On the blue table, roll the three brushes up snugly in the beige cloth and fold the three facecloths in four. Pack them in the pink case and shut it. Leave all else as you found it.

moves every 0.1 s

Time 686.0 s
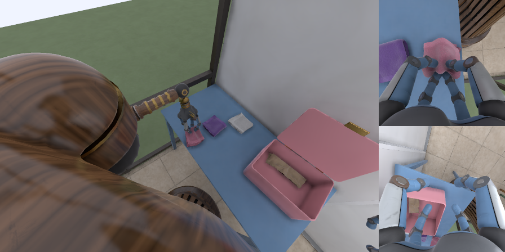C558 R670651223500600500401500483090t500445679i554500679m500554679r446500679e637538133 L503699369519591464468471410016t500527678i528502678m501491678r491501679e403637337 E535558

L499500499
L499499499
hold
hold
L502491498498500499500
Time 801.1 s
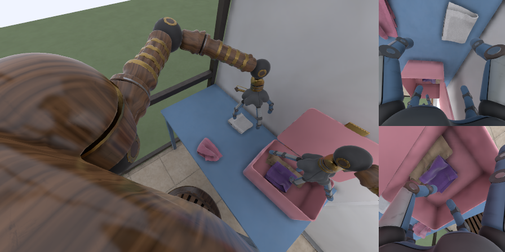C558 R633674287505600504425507434041t500470679i646500658m500530679r354500657e659592185 L593660371520596483497518598184t500601679i602500679m500398679r398500679e478558386 E535558

L498505507500495503500t500510500
L498505507500495503500i505500500
L499505507500495503500t500502500
L499505506500496503500
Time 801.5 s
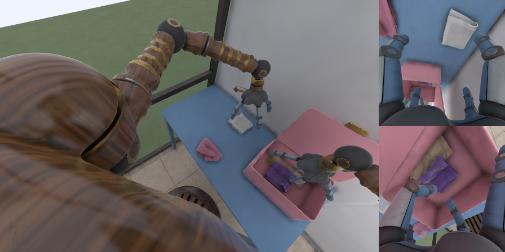C558 R633674287505600504425507434041t500470679i646500658m500530679r354500657e659592185 L593663374517597484490518598195t500610679i610500678m500390679r390500679e481559385 E535558

L499505506500496504500
L498505506500495504500
L499505507500495503500
L499505507500496503500
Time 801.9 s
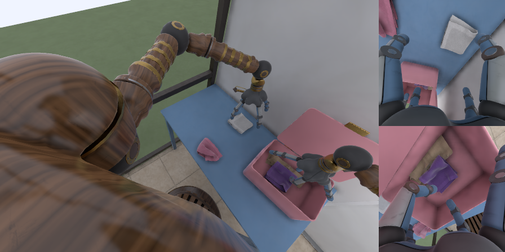C558 R633674287505600504425507434041t500470679i646500658m500530679r354500657e659592185 L593666377513598485482517597195t500610679i610500679m500390679r390500679e485560384 E535558

L498505507501495503500
L498506507501495503500
L499507507501495503500e514505496
L500509505501495503500
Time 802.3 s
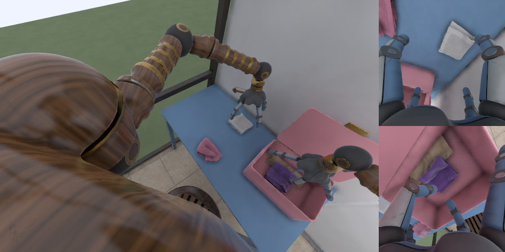C558 R633674287505600504425507434041t500470679i646500658m500530679r354500657e659593185 L593670381509599487473515595195t500610679i610500679m500390679r390500679e488562383 E535558

L501510505501495502500
R498498499 L500511505502495502500
L500511505502496503500
L500511504502495503500
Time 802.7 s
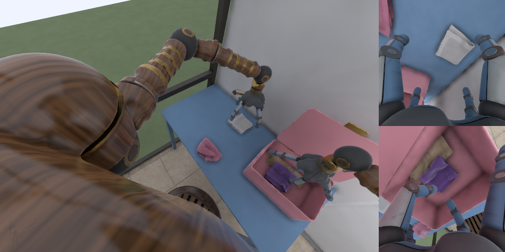C558 R633674287505600504425507434041t500470679i646500658m500530679r354500657e659592184 L594676383505599489465512593195t500610679i610500679m500390679r390500679e493564382 E535558

L499511505502495502500
L500510505502495502500
L500510504501495503500e515508493
L500511504501495503500
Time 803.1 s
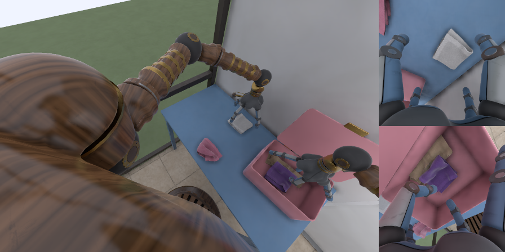C558 R633675287505600504425507434041t500470679i646500658m500530679r354500657e659593184 L594682385502600491457509590195t500610679i610500679m500390679r390500679e497568380 E535558

L500511505502495502500
L500511505502495502500
L500510506502495502500
L500511505502495503500
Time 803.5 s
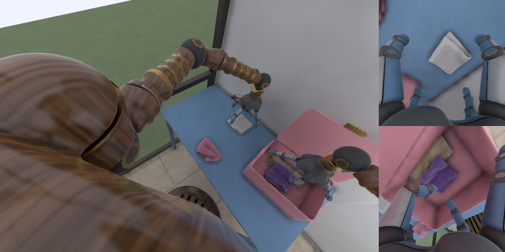C558 R633675287505600504425507434041t500470679i646500658m500530679r354500657e659593184 L594688388498600494450505587195t500610679i610500679m500390679r390500679e501571378 E535558

L500511504502496503500
L500510505502496502500
L500510505502495502500
L499510504501495502500e516512492
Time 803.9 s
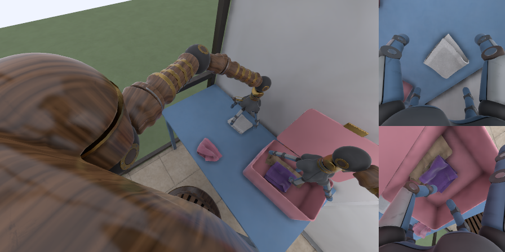C558 R633675287505600504425507434041t500470679i646500658m500530679r354500657e659593185 L595693390495600495444501583195t500610679i610500679m500390679r390500679e505575375 E535558

L499506502501497501500
hold
hold
hold
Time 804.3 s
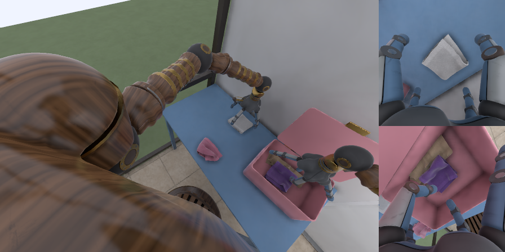C558 R633673287505600504425507434041t500470679i646500658m500530679r354500657e659592184 L595693391494600496443500582195t500610679i610500679m500390679r390500679e507574374 E535558

L499510499
L500521498
L500526497
L501525497e513523487
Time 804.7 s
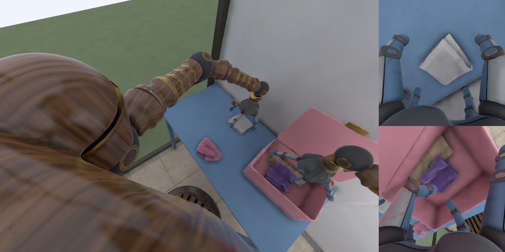C558 R633673287505600504425507434041t500470679i646500658m500530679r354500657e659592185 L595703390494600496443500582195t500610679i610500679m500390679r390500679e509580372 E535558

L500524497e514522487
L499522497
L499516498
L499509499
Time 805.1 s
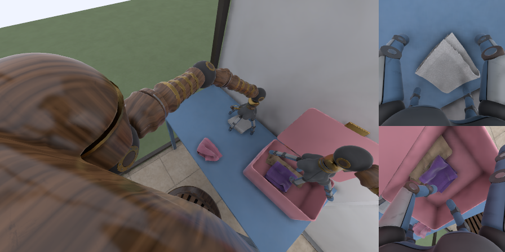C558 R633674287505600504425507434041t500470679i646500658m500530679r354500657e659592185 L596712390494600496443500582195t500610679i610500679m500390679r390500679e512588369 E535558

L498506499
L497505498500500500500
L494502497
L491499495
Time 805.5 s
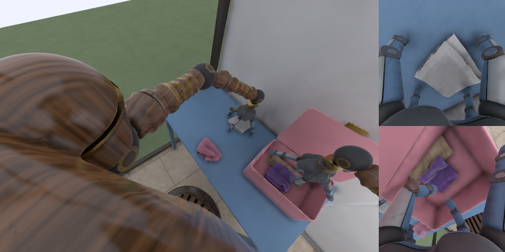C558 R633674287505600504425507434041t500470679i646500658m500530679r354500657e659592185 L594715389494600496443500582195t500610679i610500679m500390679r390500679e512590368 E535558

L489497494
L490497493
L490498492e498499502
L490499492
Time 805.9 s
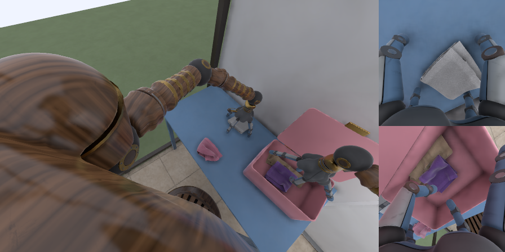C558 R633674287505600504425507434041t500470679i646500658m500530679r354500657e659592185 L591715386494600496443500582195t500610679i610500679m500390679r390500679e508587371 E535558

L490498493
L490498494
L489498494
L489498493
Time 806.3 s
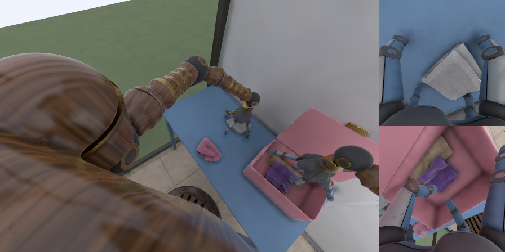C558 R633673287505600504425507434041t500470679i646500658m500530679r354500657e659592185 L587714383494600496443500582195t500610679i610500679m500390679r390500679e505585374 E535558

L490498493
L490498494
L490498494
R499498500 L490498493
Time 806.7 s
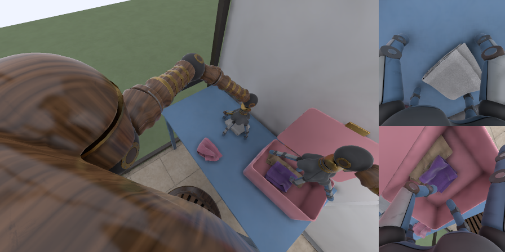C558 R633673287505600504425507434041t500470679i646500658m500530679r354500657e659592185 L583715380494600496443500582195t500610679i610500679m500390679r390500679e501584376 E535558

L490498493e497500501
L490498494e500499500
Le501502499
L497499498
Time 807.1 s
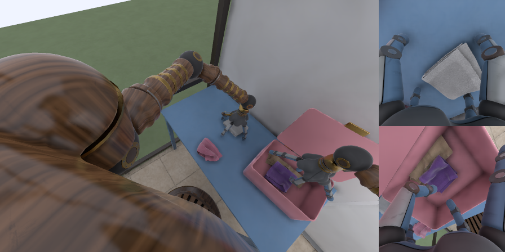C558 R633674287505600504425507434041t500470679i646500658m500530679r354500657e659592185 L580715379494600496443500582195t500610679i610500679m500390679r390500679e499582377 E535558

hold
hold
L503498502
L507498505
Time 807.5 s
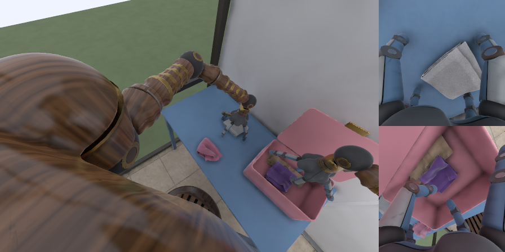C558 R633673287505600504425507434041t500470679i646500658m500530679r354500657e659592185 L581715379494600496443500582195t500610679i610500679m500390679r390500679e500582377 E535558

L509498507
L509498507
L508497507
L508495506
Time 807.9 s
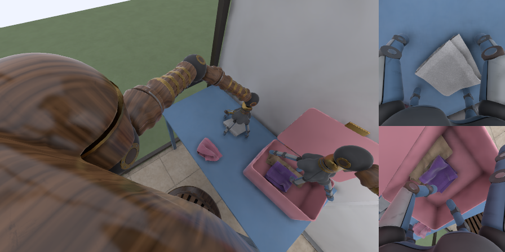C558 R633674287505600504425507434041t500470679i646500658m500530679r354500657e659592185 L586714382494600496443500582195t500610679i610500679m500390679r390500679e503584375 E535558

L505486503
L501477501e501489502
L499472501e501484503
L499472500
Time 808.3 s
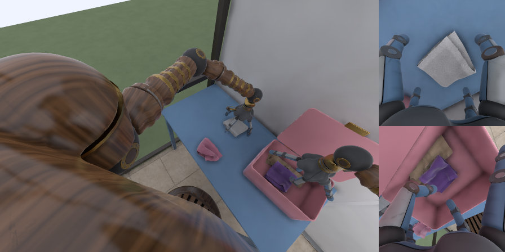C558 R633674287505600504425507434041t500470679i646500658m500530679r354500657e659593185 L587705383494600496443500582195t500610679i610500679m500390679r390500679e503579376 E535558

L500473500
L499476500
L499484501
L499494500
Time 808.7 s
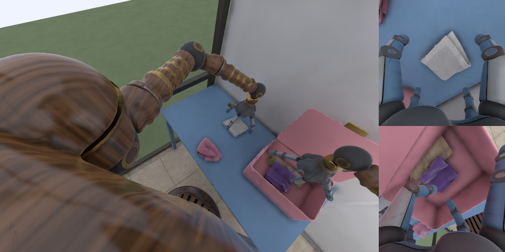C558 R633674287505600504425507434041t500470679i646500658m500530679r354500657e659592185 L587698384494600496443500582195t500610679i610500679m500390679r390500679e501574378 E535558

L499498499
hold
R497498500t500497500m500502500 L496497501t500496500i497500500m500503500r503500500
R490496505500502500500 L482492506499502498500t500491500i491500500m500509500r509500500e486496507
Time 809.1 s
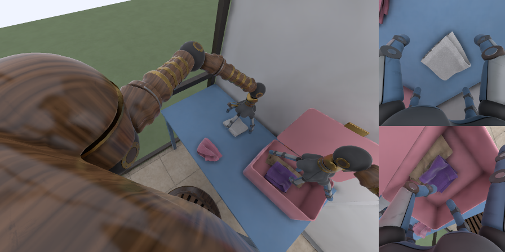C558 R633674288505600504425507435043t500468679i646500658m500531679r354500657e659592185 L586697384494600496443500582195t500607679i607500679m500393679r392500679e500574378 E535558

R483493510500504501500 L467486513499504496500t500488500i488500500m500512500r512500500e466489515
R480492513499505501500 L459483517499505496500t500490500i488500500m500512500r512500500e457490516
R479492514499505501500 L459483516498506496500t500493500i488500500m500512500r512500500e458492513
R480493513499504501500 L461484516498506496500t500495500i488500500m500512500r512500500e459491510
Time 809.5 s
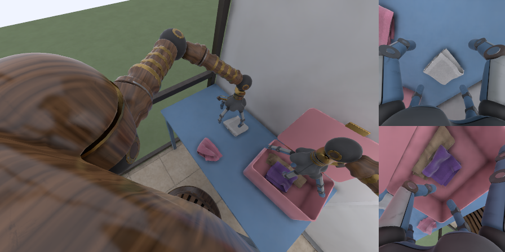C558 R626671293504600503421505440046t500467679i646500658m500532679r354500657e660594193 L572691390499600495449504586169t500595679i593500679m500407679r407500679e482566385 E535558

R481493512500504501500 L462484516498505496500t500495500i488500500m500512500r512500500e459492508
R481493512500505501500 L461483515498505496500t500494500i488500500m500512500r512500500e457494506
R480494513500505501500e498509525 L460484515498505497500t500492500i488500500m500512500r512500500e458496504
R480495520499508501500 L459488513498506497500t500491500i488500500m500512500r512500500e459497502
